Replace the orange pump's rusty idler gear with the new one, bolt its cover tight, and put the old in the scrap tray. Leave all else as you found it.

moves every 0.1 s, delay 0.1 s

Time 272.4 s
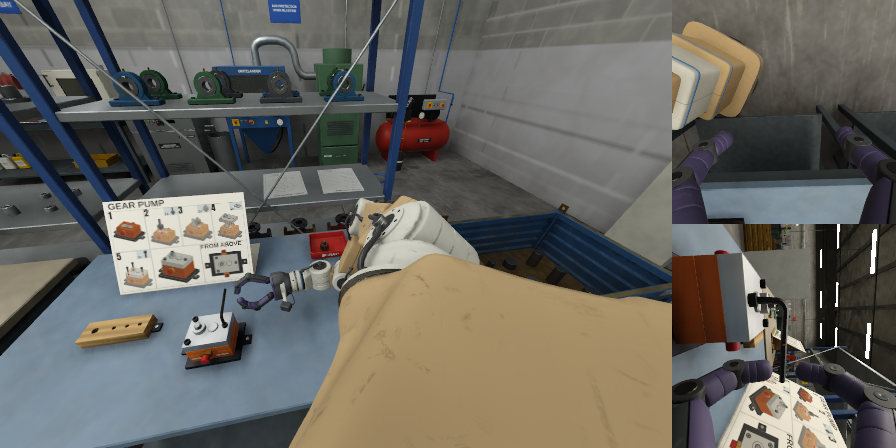C537 R433629340405500468497400508019t500482630i500517631e521579357 L389610204500600502402500482097t500557646i500444646e405521154 E430536

R496498496
R492499495500501500500
R488498494500502500500
R487498494500502500500
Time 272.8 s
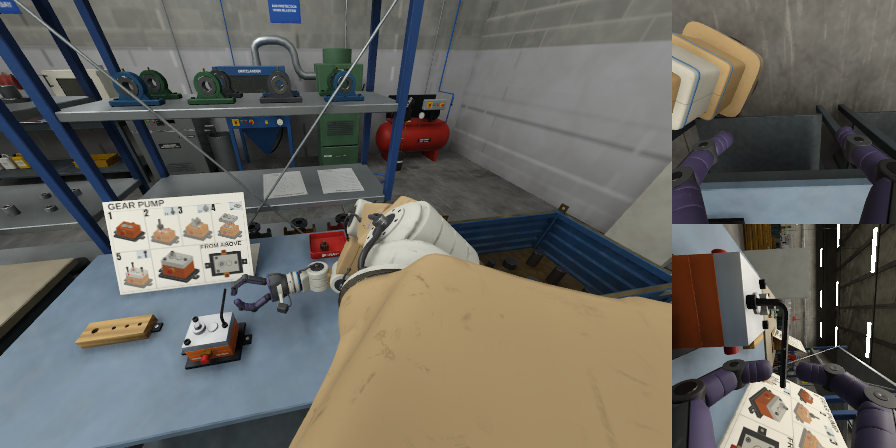C537 R429629338405500469497400508019t500482630i500518631e519579357 L389610204500600502402500482097t500557646i500444646e405521154 E430536

R489499494
R492498495
R494498497
R496498497
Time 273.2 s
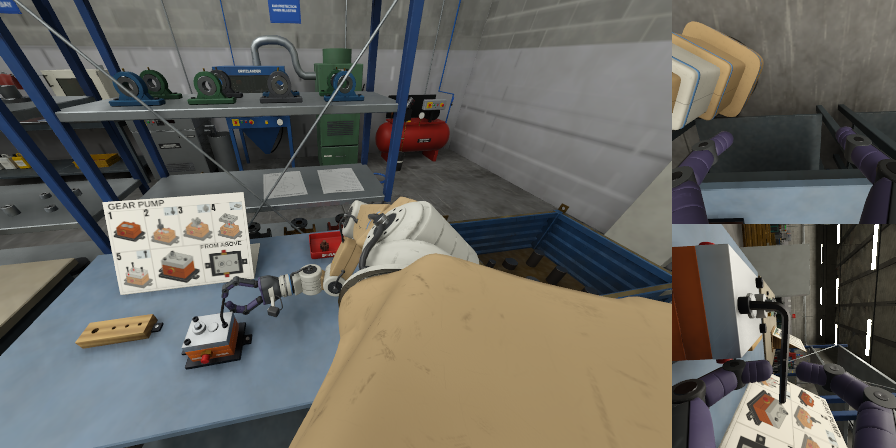C537 R425629337405500470497400509019t500482630i500518631e517580356 L389610204500600502402500482097t500557646i500444646e405521154 E430536

R498498498
hold
hold
Rt500505500i500495500
hold
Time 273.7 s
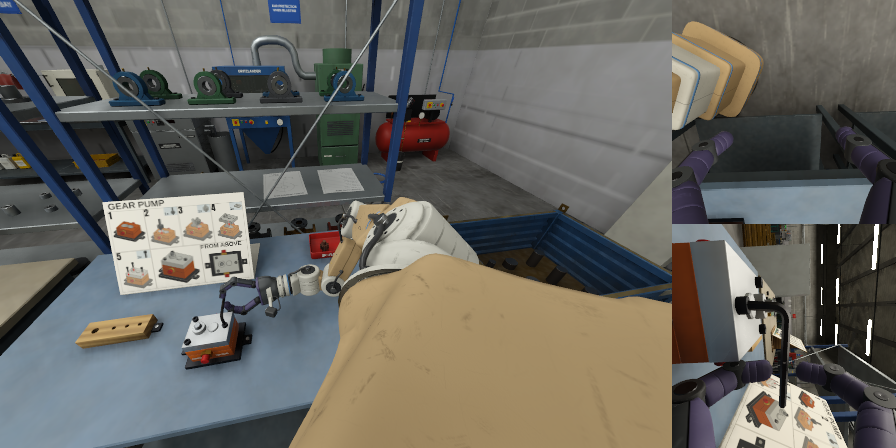C537 R424629337405500470497400509014t500484630i500516631e516580356 L389610204500600502402500482097t500557646i500444646e405521154 E430536

Rt500505500i500495500
Rt500503500i500495500
Rt500503500i500495500
Rt500503500i500495500
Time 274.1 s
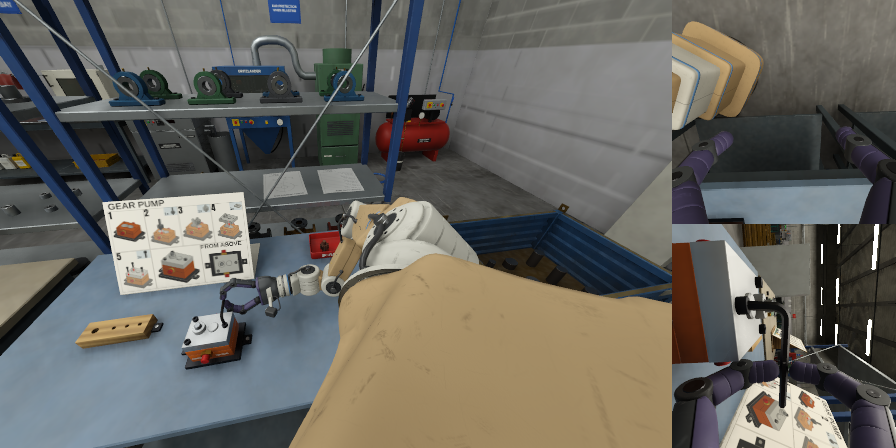C537 R424629337405500470497400509005t500488630i500511631e516580356 L389610204500600502402500482097t500557646i500444646e405521154 E430536

Rt500504500i500495500
Rt500501499i500496498
Rt500505496i500490493
Rt500508493i500484488
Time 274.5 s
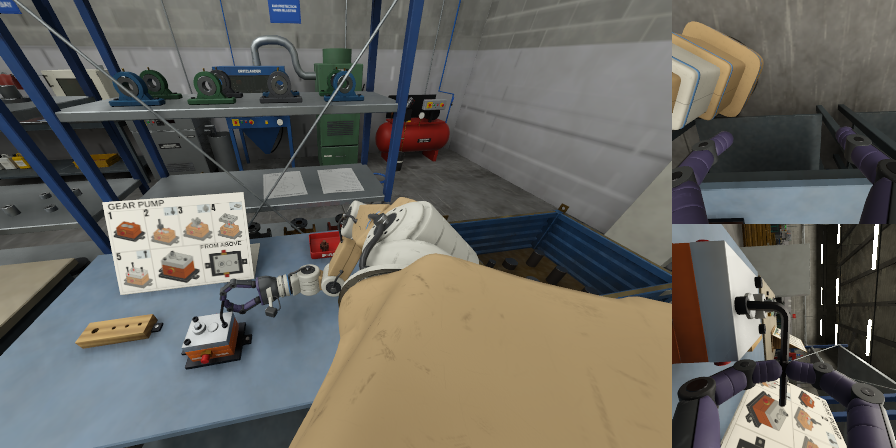C537 R424629337405500470497400509002t500490630i500508631e516580356 L389610204500600502402500482097t500557646i500444646e405521154 E430536

Rt500509493
Rt500508495i500486492
hold
Rt500509495i500485491
Rt500509494i500484490
Rt500510494
R500497499
R500495499
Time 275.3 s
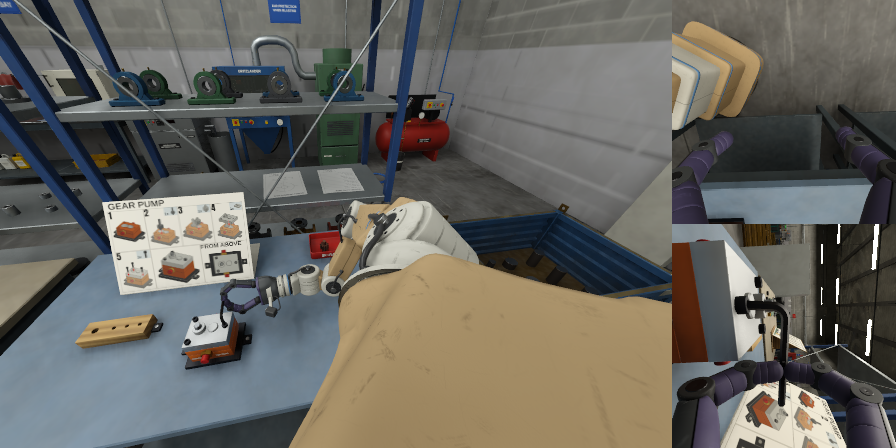C537 R424629337405500470497400509000t500491629i500507630e516580356 L389610204500600502402500482097t500557646i500444646e405521154 E430536

R500494499
R500492500
R501491499
R502489498
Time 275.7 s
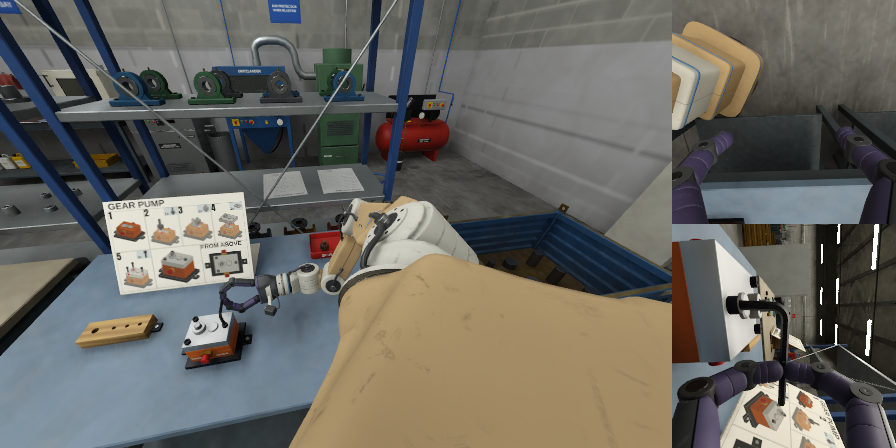C537 R424626337405500470497400508000t500491629i500507630e517578357 L389610204500600502402500482097t500557646i500444646e405521154 E430536

R501485498500500501500
R501485499
R500490499
hold
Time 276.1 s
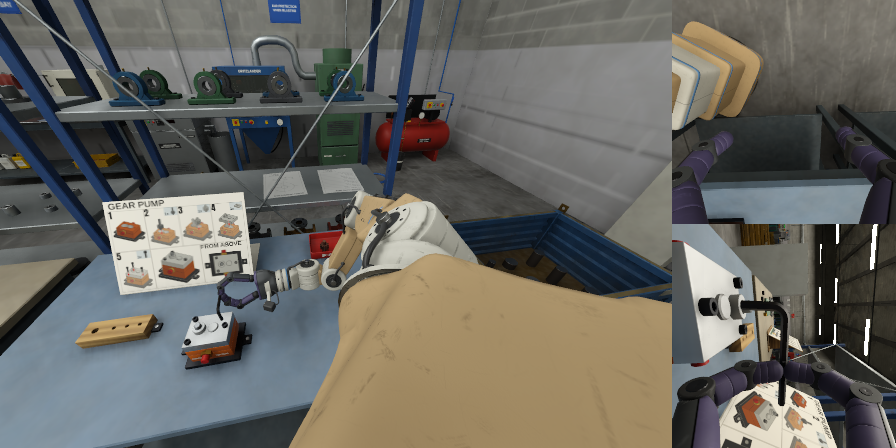C537 R424621337405499470498400508000t500491629i500507630e519574359 L389610204500600502402500482097t500557646i500444646e405521154 E430536

R501498498
hold
R503498500
R513495506
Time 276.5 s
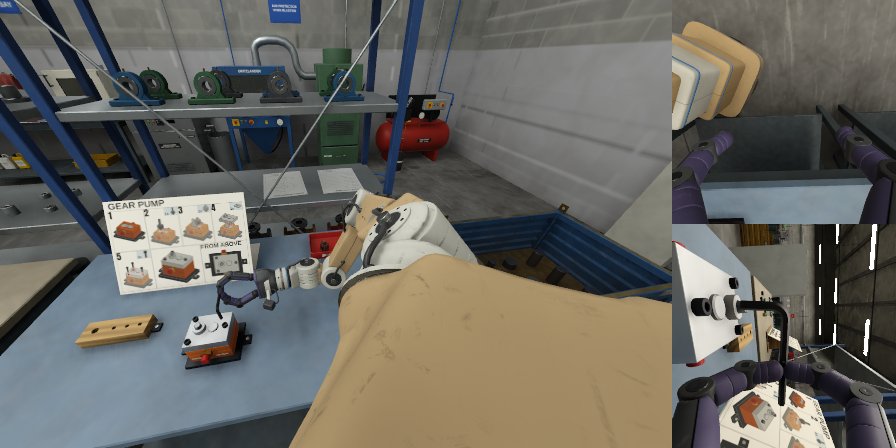C537 R425621337405499470498400509000t500491629i500507630e519574359 L389610204500600502402500482097t500557646i500444646e405521154 E430536

R524492513501500499500
R530491518508500496500
R530491518516499493500
R527492516523497490500
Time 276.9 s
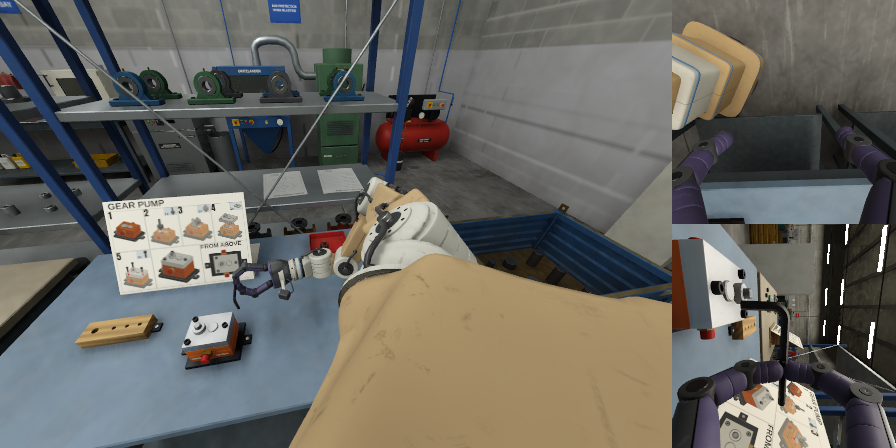C537 R438618345405512471490401492000t500491629i500507630e530564362 L389610204500600502402500482097t500557646i500444646e405521154 E430536

R523495513527495487500
R521498511529493486500
R520499510529491486500
R520500511529490485500
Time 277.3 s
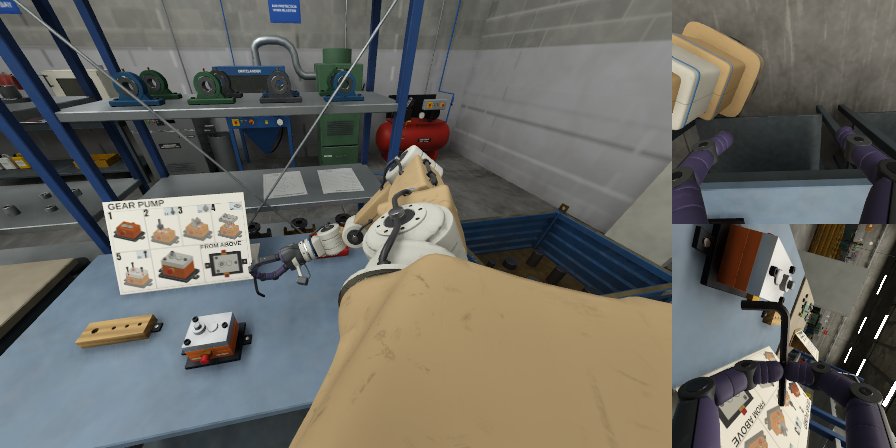C537 R446619350412539473476414454000t500491629i500507630e545548361 L389610204500600502402500482097t500557646i500444646e405521154 E430536

R520501511527488484500
R520502512526486484500
R519502512524485484500
R518503511523483483500
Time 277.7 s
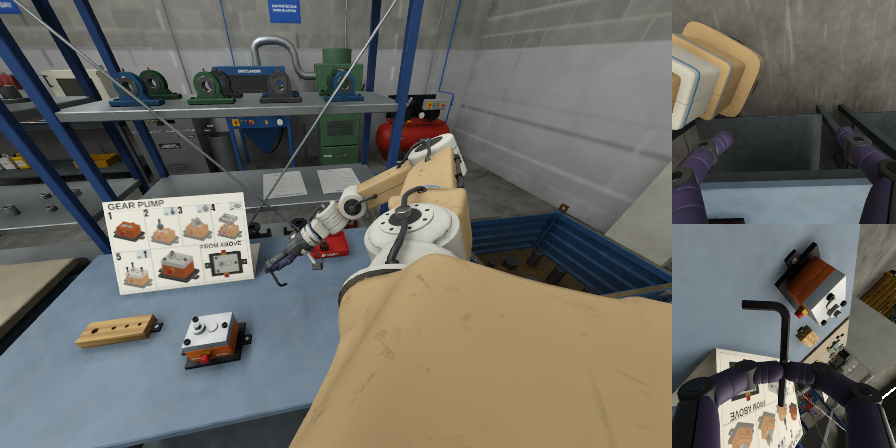C537 R455621356430568478473446420000t500491629i500507630e552543359 L388610204500600502402500482097t500557646i500444646e405521154 E430536

R518503511522481482500
R519503511521480482500
R518503511520479482500
R517503511517478481500
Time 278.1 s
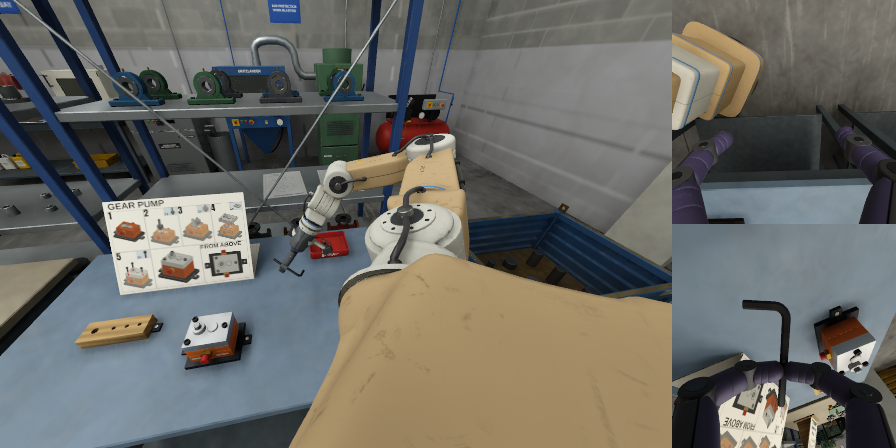C537 R464624362456588486491480402000t500491629i500507630e547544361 L389610204500600502402500482097t500557646i500444646e405521154 E430536

R517504511515478481500
R517505511514477480500
R516504510512477480500
R514503507509480482500e463502506 Le500500503
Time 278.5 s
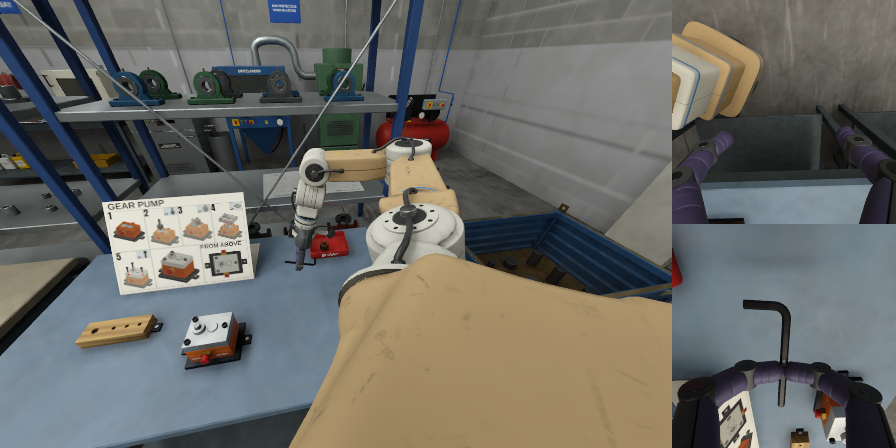C537 R474626368489599496526499403000t500491629i500507630e534547364 L389610204500600502402500482097t500557646i500444646e405521154 E430536

R511503505507484485500e469493504 Le500500501
R506500504504491491500e479492502
hold
hold
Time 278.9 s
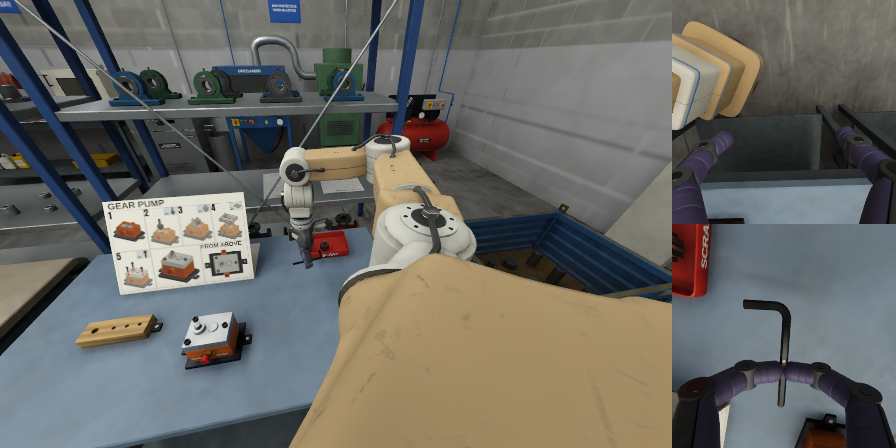C537 R477627369500600499536499407000t500491629i500507630e527545365 L389610204500600502402500482097t500557646i500444646e405521154 E430536

R500499498501500500500
hold
hold
hold
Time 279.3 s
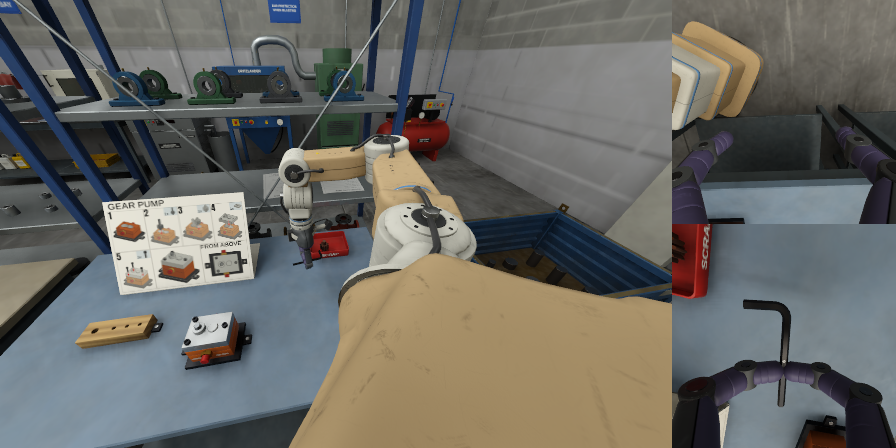C537 R476627369500600500536500407000t500491629i500507630e527545365 L389610204500600502402500482097t500557646i500444646e405521154 E430536

Ri500483488
B503501501
B510505505
B519510510
B527513514
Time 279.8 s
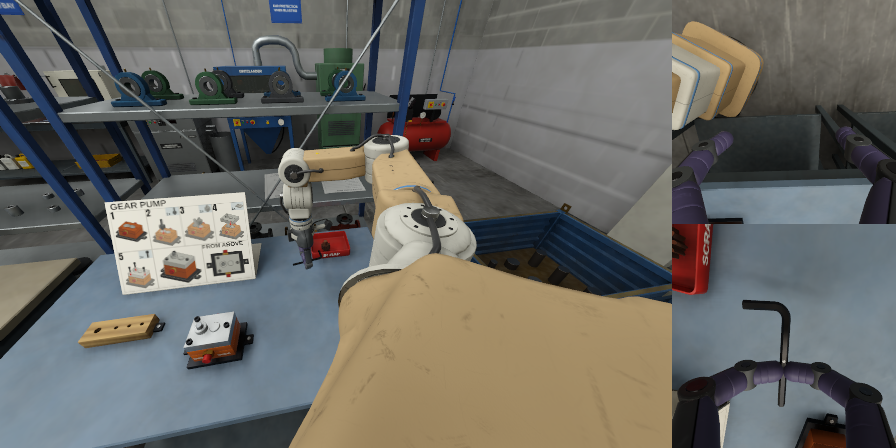C537 R475627369500600500536500407000t500491629i500507630e524545365 L388609203500600502402500482097t500557646i500444646e403521154 E430536

B533516516
B534517517
B532516517
B526513513
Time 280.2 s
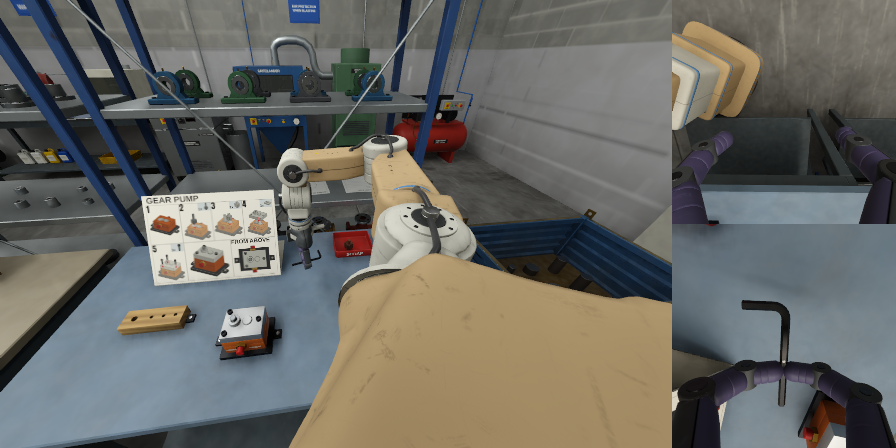C537 R476627369500600500536500407000t500491629i500507630e525545365 L389610203500600502402501482097t500557646i500444646e405521153 E430536

B518509509
hold
hold
hold
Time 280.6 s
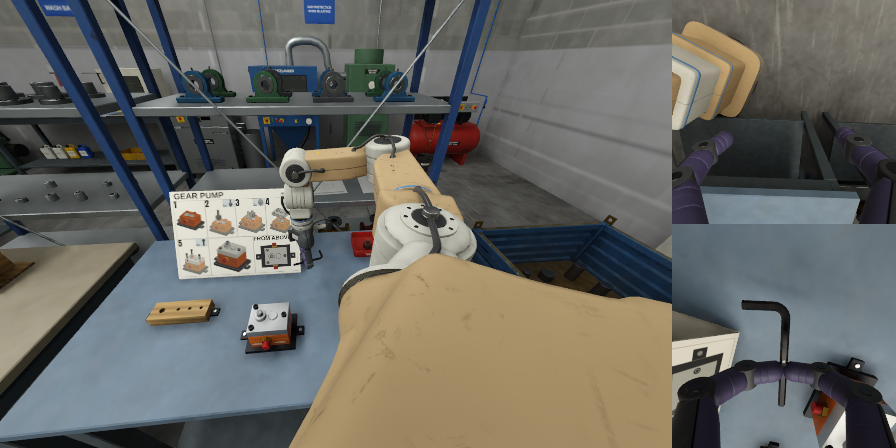C537 R477627369500600500536500407000t500491629i500507630e528545365 L390610203500600502402500482097t500557646i500444646e406521154 E430536

hold
hold
hold
hold
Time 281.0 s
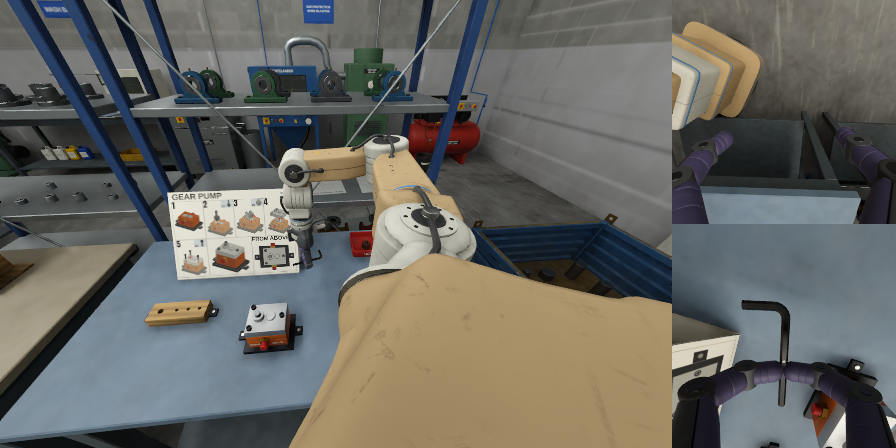C537 R476627369500600500536500407000t500491629i500507630e527545365 L389610204500600502402500482097t500557646i500444646e405521154 E430536

hold
E500501
E500507
E500515
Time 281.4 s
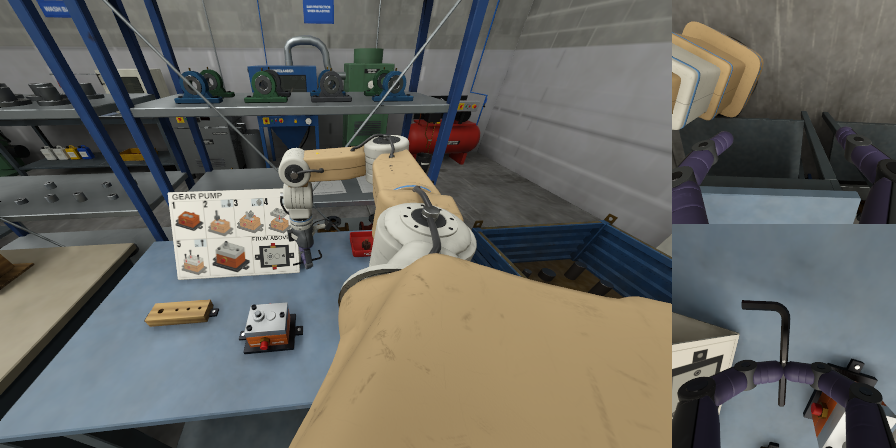C537 R476627369500600500536500407000t500491629i500507630e527545365 L389610204500600502402500482097t500557646i500444646e405521154 E430536

E500516
hold
hold
hold
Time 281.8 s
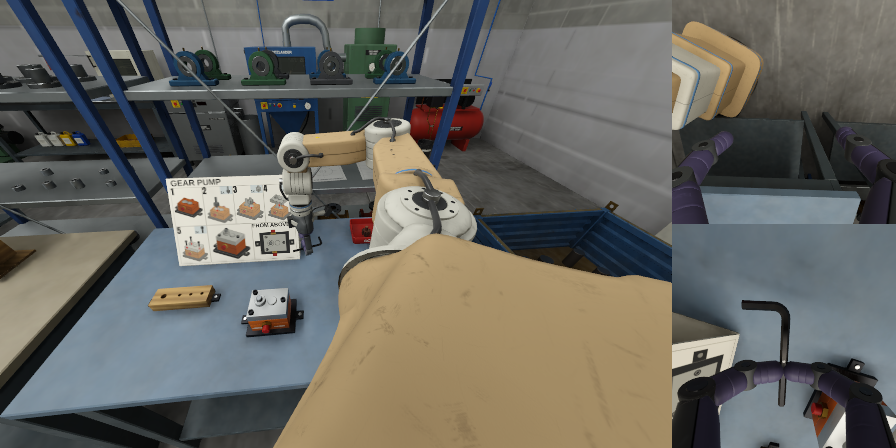C540 R476626370500600500536500407000t500491629i500507630e527543366 L389608204500600502402500482097t500557646i500444646e405519154 E430539

hold
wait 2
R501499500
R506502510
R512505521
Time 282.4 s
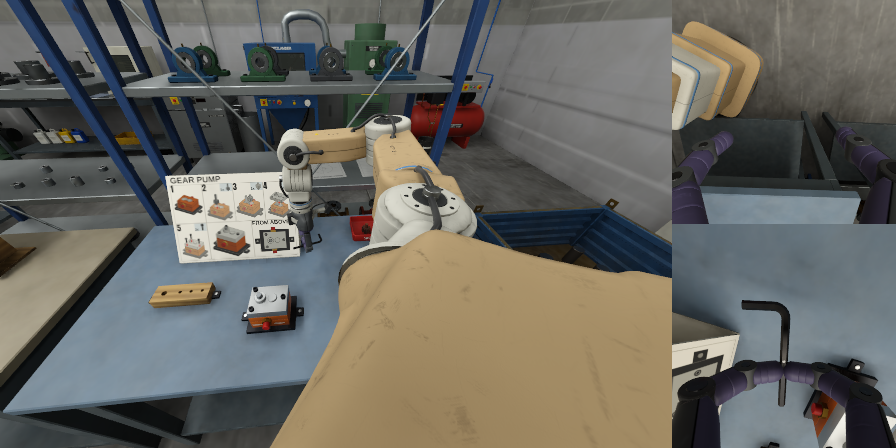C540 R477627372500600500537500407000t500491629i500507630e527544366 L389608204500600502402500482097t500557646i500444646e405519154 E430540

R517508531
R520511539
R518514542
R514516542
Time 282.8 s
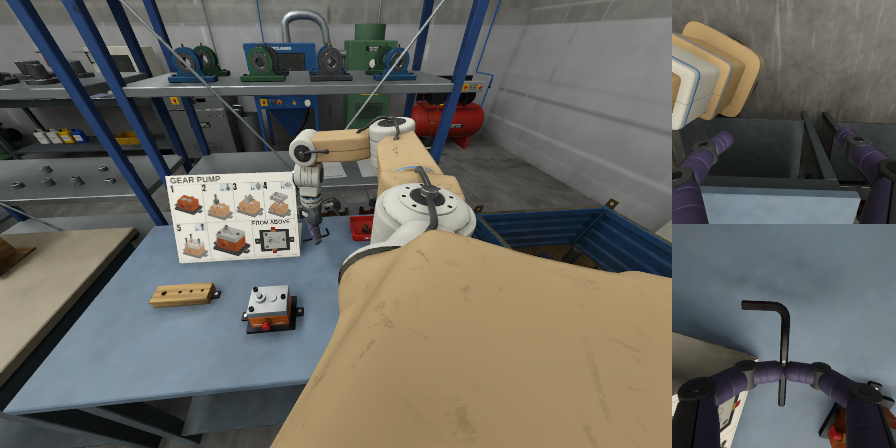C540 R484631386500600499536499407000t500491629i500507630e528545365 L389608204500600502402500482097t500557646i500444646e405519154 E430540

R508518542
R503521541501500500500
R500526534
R499530527501500500500e443528488
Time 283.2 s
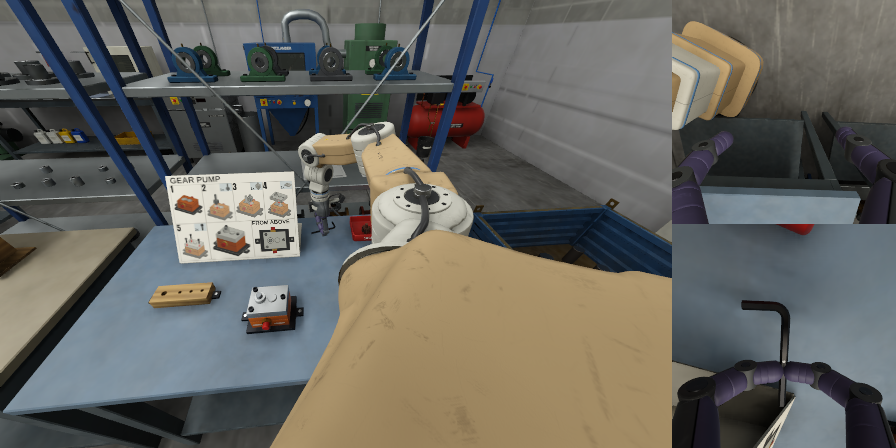C540 R486641404500600498536499407000t500491629i500507630e513551365 L389608204500600502402500482097t500557646i500444646e405519154 E430540

R498527517
R497518508
R499513500
R501508498502500500500
